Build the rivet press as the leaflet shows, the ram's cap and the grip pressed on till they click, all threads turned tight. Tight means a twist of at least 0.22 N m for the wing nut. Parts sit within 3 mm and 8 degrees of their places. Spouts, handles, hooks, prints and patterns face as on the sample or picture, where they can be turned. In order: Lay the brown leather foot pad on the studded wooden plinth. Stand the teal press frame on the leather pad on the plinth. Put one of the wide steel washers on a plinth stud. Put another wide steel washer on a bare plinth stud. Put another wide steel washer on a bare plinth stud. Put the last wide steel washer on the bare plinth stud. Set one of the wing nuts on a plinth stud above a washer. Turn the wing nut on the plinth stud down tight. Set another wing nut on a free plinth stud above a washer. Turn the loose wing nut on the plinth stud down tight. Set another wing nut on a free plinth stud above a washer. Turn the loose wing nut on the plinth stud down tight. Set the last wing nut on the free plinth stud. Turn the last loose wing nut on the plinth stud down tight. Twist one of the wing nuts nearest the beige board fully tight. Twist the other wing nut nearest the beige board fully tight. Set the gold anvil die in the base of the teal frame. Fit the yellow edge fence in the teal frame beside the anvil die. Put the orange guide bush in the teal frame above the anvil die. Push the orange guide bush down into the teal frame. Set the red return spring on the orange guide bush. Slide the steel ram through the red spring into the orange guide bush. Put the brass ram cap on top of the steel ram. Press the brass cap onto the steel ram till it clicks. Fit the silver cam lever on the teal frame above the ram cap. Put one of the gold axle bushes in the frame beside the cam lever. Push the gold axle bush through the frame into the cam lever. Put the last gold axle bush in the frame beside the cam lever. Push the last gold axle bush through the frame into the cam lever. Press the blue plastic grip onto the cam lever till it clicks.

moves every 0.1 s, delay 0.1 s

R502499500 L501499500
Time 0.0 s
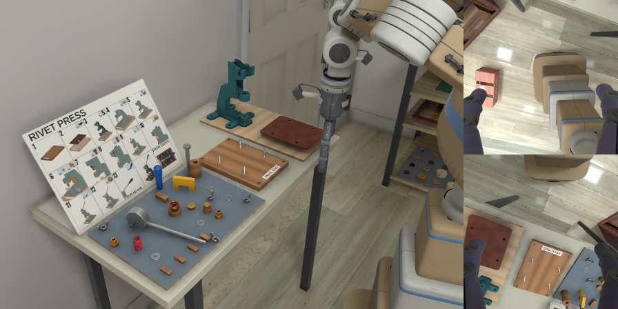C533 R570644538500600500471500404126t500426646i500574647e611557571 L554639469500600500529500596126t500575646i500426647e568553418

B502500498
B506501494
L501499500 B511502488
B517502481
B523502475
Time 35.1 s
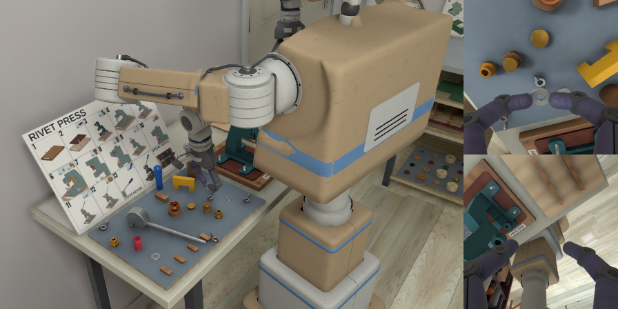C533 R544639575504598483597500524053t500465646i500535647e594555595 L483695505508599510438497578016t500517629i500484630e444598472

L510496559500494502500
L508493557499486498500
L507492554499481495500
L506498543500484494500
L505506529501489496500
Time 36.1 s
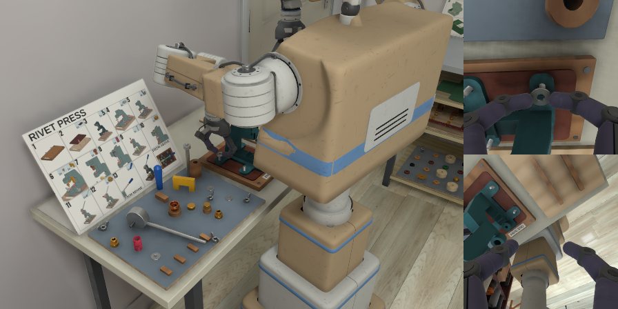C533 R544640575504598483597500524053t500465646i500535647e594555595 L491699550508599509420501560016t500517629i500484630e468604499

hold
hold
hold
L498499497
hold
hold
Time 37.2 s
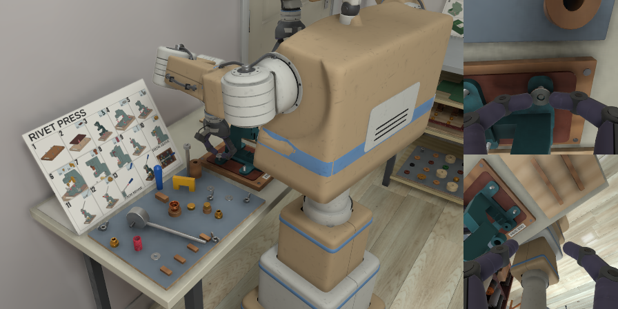C533 R544640575504598483597500524053t500465646i500535647e594555595 L491701550507599509420500560016t500517629i500484630e468605499

L500507498
L500507498
hold
L500500499
hold
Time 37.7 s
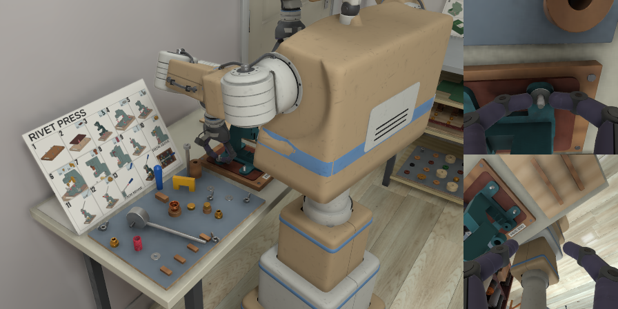C533 R544640575504598483597500524053t500465646i500535647e594555595 L491704550507599510420500560016t500517629i500484630e469607498

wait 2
Lt500499500i500501500
Lt500501500i500499500
Lt500504500i500497500
hold
Li500497500
Lt500501500
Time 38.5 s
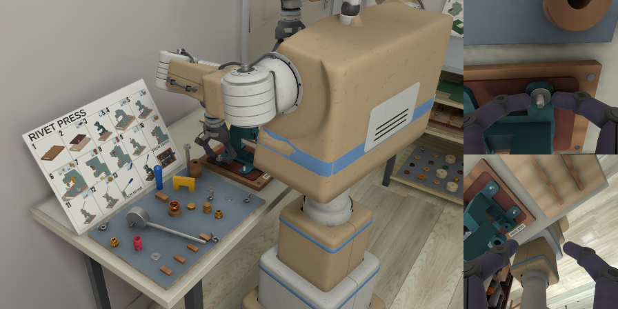C533 R544640575504598483597500524053t500465646i500535647e594555595 L491704550507599510420500560022t500520629i500481630e469607498

hold
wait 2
L500491498
L500484497
L497479494
L495478491
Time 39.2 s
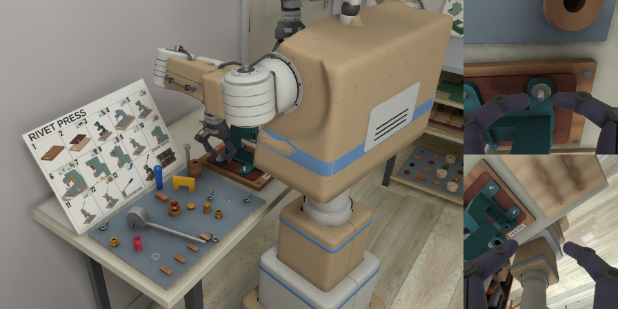C533 R544640575504598483597500524053t500465646i500535647e594555595 L491700549507599510420500560024t500521629i500480630e468605498

L493480489t500500501i500499501
L494484490
L496491493
hold
hold
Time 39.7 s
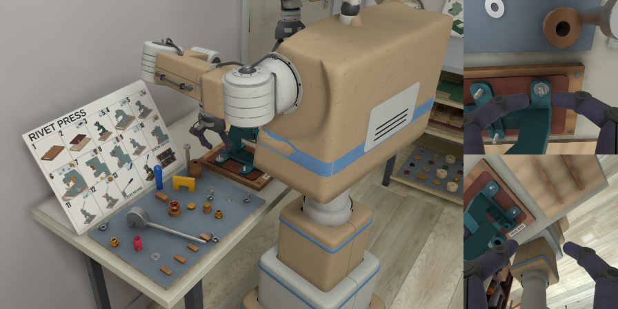C533 R544640575504598483597500524053t500465646i500535647e594555595 L488693545507599510420500560024t500521630i500480631e462600494

hold
hold
L499499485499507500500
L498500470498515499500
L495501454498523499500e477494479
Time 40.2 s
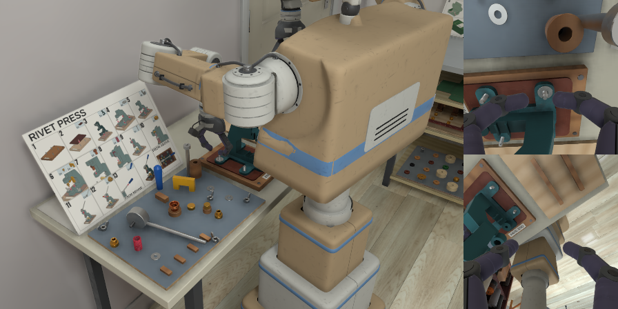C533 R544640576504598483597500524053t500465646i500535647e594555595 L488693542508599509424500565025t500521630i500480631e461600494

L492501444498528499500e475491475
L489501438497530500500
L486500438497529500500
L480500439498528500500
L476500441498526500500
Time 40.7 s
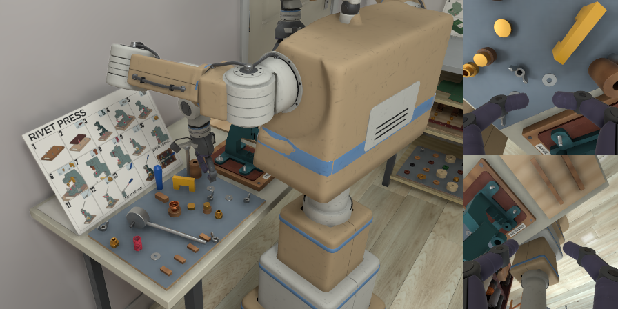C533 R544640575504598483597500524053t500465646i500535647e594555596 L483694515510599501460503592025t500521630i500480631e448596479

L473501442499523500500
L472501443500520499500
L472501443500516499500
L472502442500513500500e489505433
L473504443501509500500e496511426
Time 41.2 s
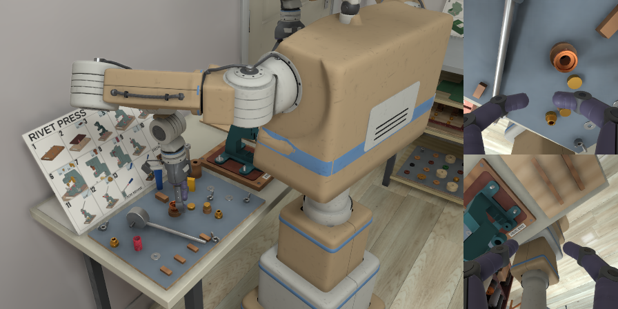C533 R544639575504598483597500524053t500465646i500535647e594555596 L468695482511599497501503600025t500521630i500480631e437593451

L473506442501507499500
L476506446501505499500
L479506452502503500500e516506441
L486509467501501500500
L492511482500501500500
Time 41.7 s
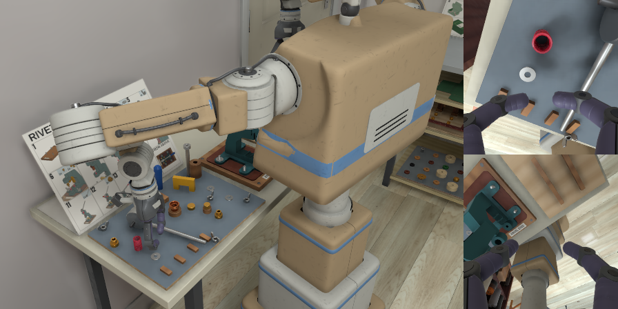C533 R544639575504598483597500524053t500465646i500535647e594555595 L455699454512599499510500599025t500521630i500480631e440597414

L497507493
hold
hold
hold
hold
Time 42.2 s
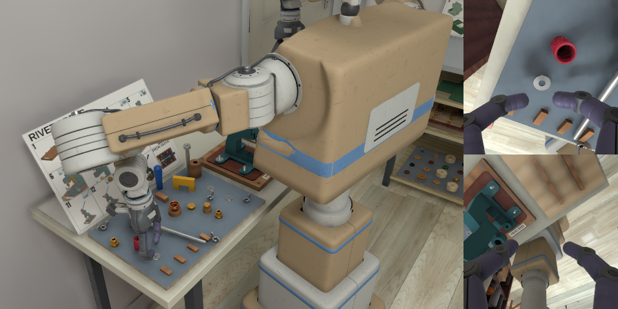C533 R544639575504598483597500524053t500465646i500535647e594555595 L454702451512599499511500599025t500521630i500480631e442599410

hold
L502499502
hold
L502498501
hold
hold
